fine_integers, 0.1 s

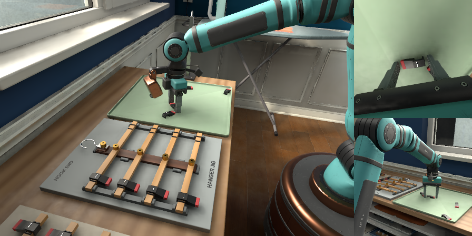R 819 -12 17, 0 0 -100, -48 88 0, 62. Base. Camera 738 764 467, 7 -83 -55, -99 -12 4
81892,-1211,1724,7722,-30437,32,6170,0,0,0

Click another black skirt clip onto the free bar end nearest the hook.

81842,-1174,1791,7721,-30437,29,2170,1,-3,0
